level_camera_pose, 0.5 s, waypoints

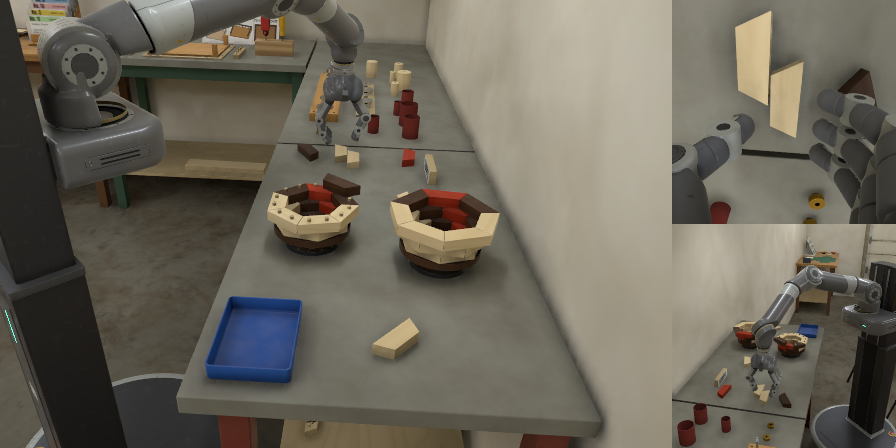R 32 539 1482, 0 100 0, -100 0 1, 55, tips 0 -40 175, 30 38 178, 0 38 178, -30 38 178. Base. Camera 610, 1 49 87, 100 -3 0
R508635620500600500400500501055t500500500i500500500m500500500r500500500 B500500500

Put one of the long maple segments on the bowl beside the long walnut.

R508641620500600500400500501046t500505500i500494500m500493500r500493500
